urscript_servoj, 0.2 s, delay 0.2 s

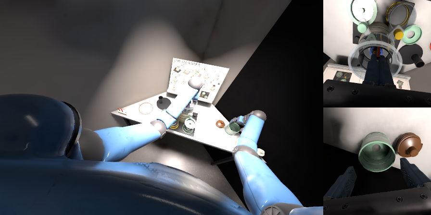R joints 23 34 53 3 -76 -13, 632 -440 919, 20 -4 -98, 18 98 0, 94. L joints -25 34 83 -4 -109 24, 599 -13 1081, 16 0 -99, 0 100 0, 5. Torso joints 801. Base. Camera 98 22 1715, 53 18 -83, 32 -95 0
servoj([0.4023, 0.6014, 0.9300, 0.0451, -1.3318, -0.2298]) # right
rq_move(0) # right
servoj([-0.4412, 0.6016, 1.4514, -0.0715, -1.9087, 0.4163]) # left
rq_move(242) # left
set_torso([0.801])
set_base([0.000, 0.000, 0.0000])

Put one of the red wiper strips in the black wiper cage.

servoj([-0.4402, 0.5927, 1.4340, -0.0706, -1.8823, 0.4172]) # left
rq_move(255) # left
set_base([0.000, 0.000, 0.0004])
